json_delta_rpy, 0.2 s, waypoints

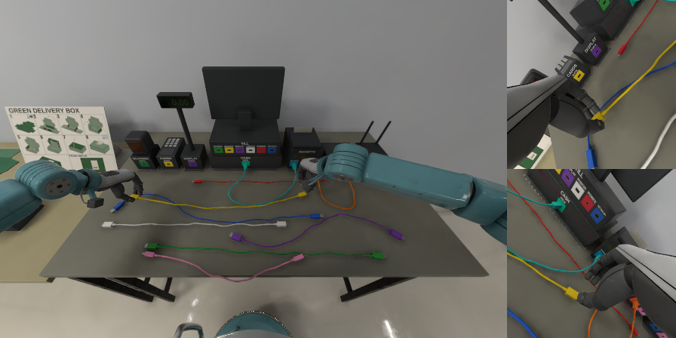R 512 -176 70, 1 -4 -100, 98 18 0, 26, tips 15 26 124, 21 67 126, 4 67 125. L 480 396 53, 1 4 -100, -96 27 0, 11, tips 16 -33 125, 22 -59 125, 4 -58 126. Base. Head 0 46. Camera 148 0 518, 70 0 -72, 0 -100 0

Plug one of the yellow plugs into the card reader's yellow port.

{"right": {"position": {"x": 4.1, "y": -1.0, "z": -32.0}, "rotation": {"roll": 0.0, "pitch": 0.0, "yaw": 6.5}, "thumb": {"thumb_x": -0.1, "thumb_y": 0.1, "thumb_z": 0.0}, "index": {"index_x": 0.0, "index_y": -0.1, "index_z": 0.0}, "middle": {"middle_x": 0.0, "middle_y": -0.1, "middle_z": 0.0}}, "left": {"position": {"x": 0.0, "y": 0.0, "z": -0.1}, "grip": 0.00, "thumb": {"thumb_x": 1.7, "thumb_y": -22.2, "thumb_z": -7.8}, "index": {"index_x": -1.7, "index_y": 12.6, "index_z": -4.6}, "middle": {"middle_x": 0.6, "middle_y": 8.6, "middle_z": -3.8}}, "head": {"pan": 0.1, "tilt": 0.0}}
